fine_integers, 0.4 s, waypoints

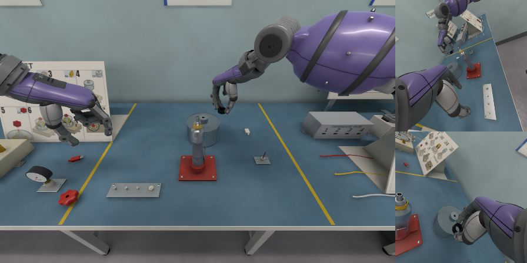R 617 -78 175, 1 0 -100, 77 64 0, 19, tips 15 27 124, 23 63 125, 6 59 126, -10 42 56. L 450 235 203, 0 1 -100, -49 87 1, 32, tips 15 -14 124, 15 -79 126, 6 -44 74, -10 -40 65. Base. Head 0 40. Camera 201 0 424, 77 0 -64, 0 -100 0
61677,-7775,17514,13232,28417,3,1864,1512,2747,12450,2327,6272,12541,635,5950,12580,-998,4238,5615,45029,23521,20251,-7959,30379,90,3199,1471,-1433,12441,1497,-7912,12558,602,-4354,7427,-981,-4011,6548,0,0,0,16,6990

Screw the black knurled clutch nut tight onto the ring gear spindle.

55148,-3220,23180,9522,29871,-25,396,1525,3819,12212,2245,5782,12412,611,5350,12353,-996,4229,5603,45034,23529,20288,-7961,30372,81,3210,1443,-1455,12453,1475,-7921,12559,600,-4355,7438,-983,-4010,6558,3,-1,0,3,6988
